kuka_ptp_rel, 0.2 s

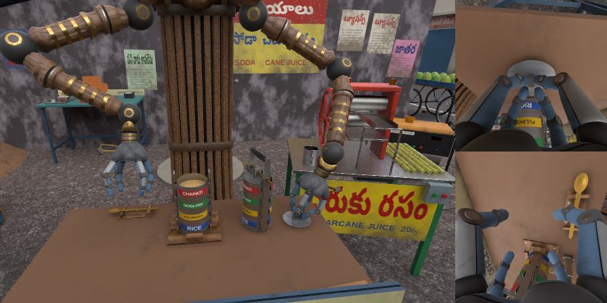R joints 62 77 -146 129 15 -64 -33, 439 -277 179, 35 -4 -93, -62 74 -26, 128, tips 0 -74 179, 74 -1 179, 0 74 179, -74 0 179. L joints 81 64 -134 88 87 -40 -122, 461 389 41, 3 -39 -92, 67 69 -27, 21, tips 0 21 180, 18 -1 181, 0 -19 180, -21 1 180. Torso joints 627. Base. Camera 1343 -14 680, -92 11 -37, 11 99 0

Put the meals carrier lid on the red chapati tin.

R: GRIP(128.5)
L: GRIP(2.4)
L: SET_thumb({thumb_x 0.0, thumb_y -4.2, thumb_z -3.2})
L: SET_index({index_x -4.8, index_y 0.4, index_z -4.9})
L: SET_middle({middle_x -0.6, middle_y 7.0, middle_z -3.3})
L: SET_ring({ring_x 6.7, ring_y -0.4, ring_z -4.4})
